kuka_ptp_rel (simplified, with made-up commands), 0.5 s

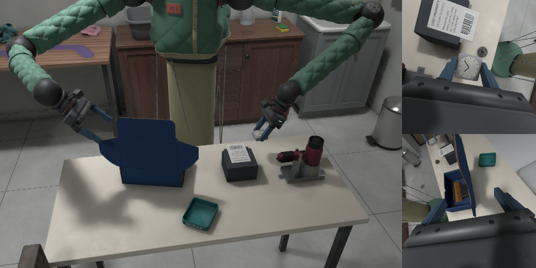R joints 49 56 -54 106 -71 64 -56, 733 -210 262, -1 77 -64, 100 0 -2, 110. L joints 46 83 -79 129 -99 41 -32, 509 347 112, 15 -48 -87, -95 -31 0, 52. Torso joints 811. Base. Camera 1678 204 964, -80 -7 -60, -9 100 0

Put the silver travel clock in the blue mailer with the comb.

R: PTP_REL {A1 0.06, A2 0.05, A3 0.03, A4 0.11, A5 0.02, A6 0.02, A7 0.10}
L: PTP_REL {A1 3.83, A2 -12.19, A3 1.32, A4 0.39, A5 -6.44, A6 8.78, A7 11.15}
L: GRIP(32.1)
SET_torso({t1 -1.1})
